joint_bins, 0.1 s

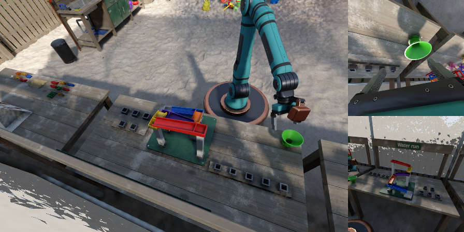R joints -29 -19 131 9 34 -15, 491 257 144, 46 35 -82, -61 79 0, 110. Camera 1101 -25 893, -50 -31 -81, -40 91 -11

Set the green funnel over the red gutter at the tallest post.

123 132 129 121 123 138 254
